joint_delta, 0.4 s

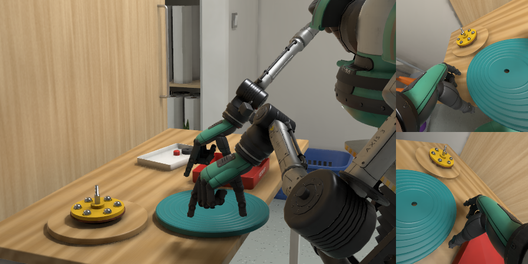R joints 56 103 -94 132 23 -31 76, 331 -357 860, 1 9 -100, 100 -10 0, 71, tips 15 -12 123, 15 105 124, 6 44 80, -10 40 66, -22 39 60. L joints 42 13 -82 113 3 -96 86, 335 -101 862, 2 -9 -100, -100 0 -2, 64, tips 15 7 124, 15 -100 125, 6 -44 74, -10 -40 66, -21 -39 60. Torso joints 307. Base. Camera 423 933 1292, -5 -97 -25, -100 5 -1

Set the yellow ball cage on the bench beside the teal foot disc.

R499510517512529486481491t500508501i500492501m500500494r500500500l500500500 L504498509514507483494501t500500500i500500500m500500499r500500500l500500500 B500500500
